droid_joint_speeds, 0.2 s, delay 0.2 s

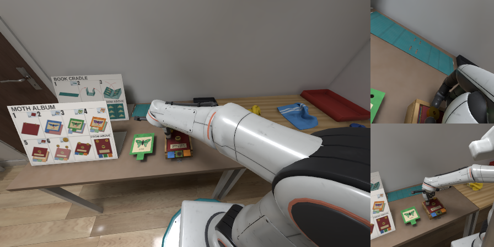R joints -42 -5 122 -55 53 61, 485 268 55, 0 -1 -100, 99 -13 0, 8, tips 25 46 154, 25 87 155, 9 62 90, -14 58 81, -31 58 73. Torso joints 304. Base. Camera 22 162 594, 71 4 -70, 6 -100 0

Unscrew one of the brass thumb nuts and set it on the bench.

[-0.15, 0.07, -0.07, -0.38, 0.36, 0.59, 0.93, 0.001, -0.022, 0.004, -0.002, 0.018, 0.003, 0.000, -0.006, 0.006, 0.000, 0.000, 0.000, -0.003, 0.000, 0.007, 0.000, 0.000, 0.000, 0.00]
